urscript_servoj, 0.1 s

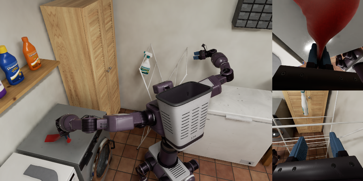R joints 84 132 -75 84 1 64 -91, 491 -646 456, 76 56 -33, 63 -74 23, 57. L joints 43 111 -62 78 120 -62 162, 463 747 107, 0 0 -100, 9 -100 0, 8. Torso joints 182. Camera -647 747 1299, 68 -41 -61, -52 -86 -1
servoj([1.4710, 2.3066, -1.3166, 1.4709, 0.0216, 1.1197, -1.5797]) # right
rq_move(101) # right
servoj([0.7488, 1.9386, -1.0806, 1.3618, 2.1004, -1.0857, 2.8354]) # left
rq_move(232) # left
set_torso([0.182])

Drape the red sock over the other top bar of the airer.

servoj([1.4717, 2.3074, -1.3175, 1.4703, 0.0223, 1.1209, -1.5804]) # right
servoj([1.0172, 1.9875, -1.2818, 1.4034, 2.0754, -1.1349, 2.8489]) # left
rq_move(243) # left
